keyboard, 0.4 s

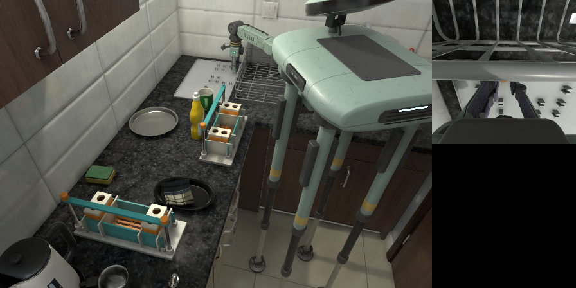R 112 878 1708, 0 100 0, -23 0 -97, 20. Base. Camera 907, 0 65 76, 100 0 0

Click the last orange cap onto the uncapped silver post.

> a36 r34 s63 q14 x8
